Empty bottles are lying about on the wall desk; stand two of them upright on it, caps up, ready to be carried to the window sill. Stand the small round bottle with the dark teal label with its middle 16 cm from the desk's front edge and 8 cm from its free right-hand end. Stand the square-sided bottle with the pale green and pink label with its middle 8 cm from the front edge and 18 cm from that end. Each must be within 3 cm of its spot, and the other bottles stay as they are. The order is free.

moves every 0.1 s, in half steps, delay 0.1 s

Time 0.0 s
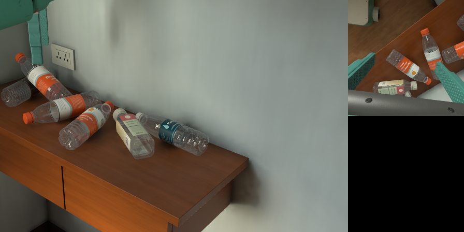C526 R421591515500600500485500599128e497512456

hold
R513508499502502498500
R531522497505508497500
R550536497508514493500
R564544498512520490500
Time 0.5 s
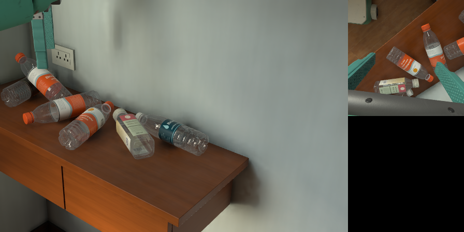C526 R426594515502600502490498599128e499513454

R575548496515524489500
R582548498515528489500
R584548498512528490500
R588546499510526490497
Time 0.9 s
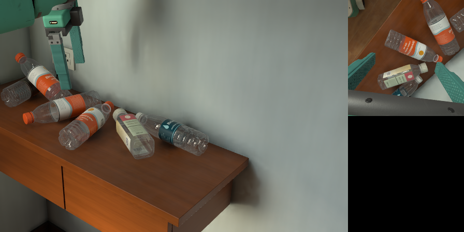C526 R442605514511599512508487599128e507515447

R592546500508526492500
R592544502508526493491
R594540502508526493500
R594538502505526495490
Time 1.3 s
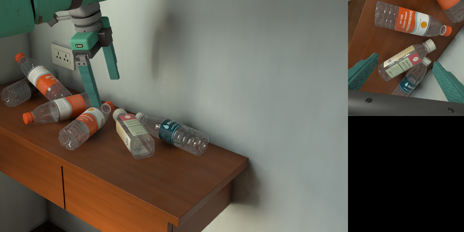C526 R463615514520597515527480594116e513519438

R593536504503526497500
R593532506503528497491
R583528504502528498500
R571524505502526500493
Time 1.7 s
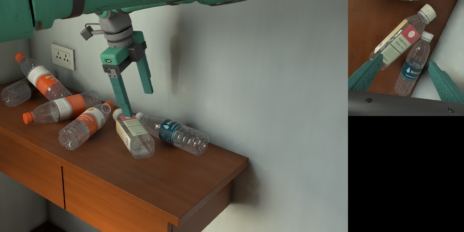C526 R483623515525596512546478586097e518523432

R560518507502522500500
R550514505500518500500
R538512504500514500500
R528510504500508500500
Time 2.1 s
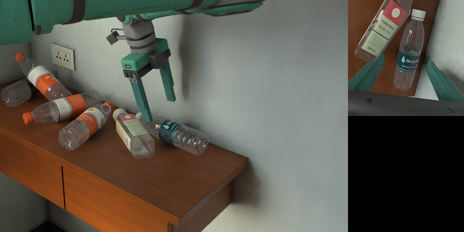C526 R496627517526596508559478577090e520527429

R518506502500504500500
R508502502
hold
hold
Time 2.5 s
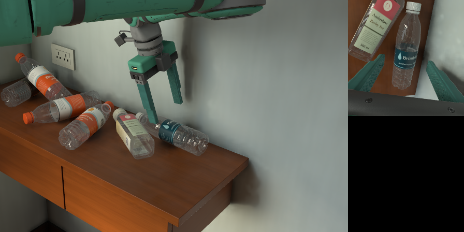C526 R499628517525596507562478576090e520528429

hold
hold
hold
R494498499
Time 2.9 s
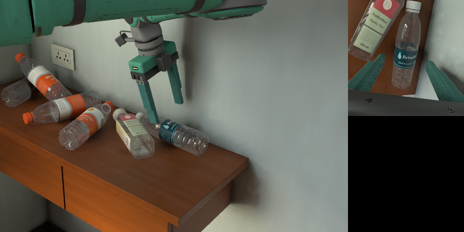C526 R500628517526596507562478575090e520528428

R494498499
R496498501
R496500501
R500500500
